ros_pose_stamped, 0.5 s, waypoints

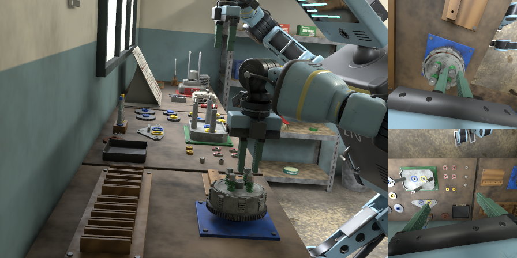R 458 -295 362, 0 0 -100, 0 100 0, 110. L 544 185 125, 1 -2 -100, -99 14 -1, 21. Base. Camera 946 1064 434, -28 -93 -24, -96 27 8
right_pose: {position: {x: 0.4578, y: -0.2951, z: 0.3621}, orientation: {x: 0.000, y: 1.000, z: 0.000, w: 0.000}}
right_gripper: {position: 0.1100}
left_pose: {position: {x: 0.5445, y: 0.1848, z: 0.1248}, orientation: {x: 0.655, y: -0.756, z: 0.008, w: 0.003}}
left_gripper: {position: 0.0214}
base: {forward: 0.0000, left: 0.0000, turn_left: 0.000}

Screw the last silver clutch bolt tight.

right_pose: {position: {x: 0.4579, y: -0.2952, z: 0.3620}, orientation: {x: 0.000, y: 1.000, z: 0.000, w: 0.000}}
left_pose: {position: {x: 0.5448, y: 0.1846, z: 0.1249}, orientation: {x: 0.640, y: -0.769, z: 0.008, w: 0.004}}
left_gripper: {position: 0.0000}
